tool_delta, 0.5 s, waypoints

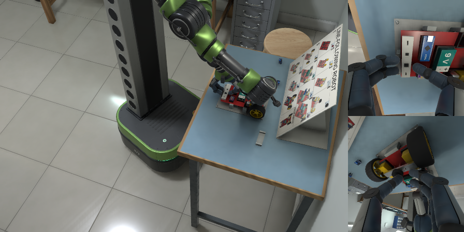R 271 1177 979, -15 90 42, -76 16 -62, 13, tips 0 -15 145, 12 14 147, -12 15 146. L 159 1223 1035, 5 100 -3, 91 -6 -42, 23, tips 0 21 129, 12 -20 131, -12 -20 131. Base. Camera 2059, -4 80 60, 100 5 0

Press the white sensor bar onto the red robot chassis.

R500501504499500499501t500500500i500500500m500500499 L510486496501501500499t500500500i500500500m500501500 B500501500
